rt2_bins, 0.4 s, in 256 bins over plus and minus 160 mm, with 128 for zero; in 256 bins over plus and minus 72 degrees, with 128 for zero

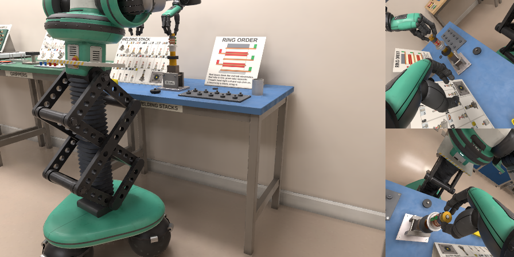R 469 -46 1041, 0 0 -100, -99 14 0, 23, tips 15 27 125, 24 64 125, 6 64 125, -9 40 65, -21 39 59. L 456 216 1040, 0 0 -100, 0 100 0, 36, tips 15 -21 124, 24 -73 126, 6 -72 125, -10 -40 66, -21 -39 60. Base. Camera -790 -1147 1049, 76 58 -30, 61 -79 -1

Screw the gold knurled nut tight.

0 128 128 128 128 128 128 241 128 136 126 127 125 127 128 124 126 128 129 127 128 128 128 128 128 128 128 128 128 159 128 128 128 128 128 128 128 128 128 128 128 128 128 128 128 128 128 128
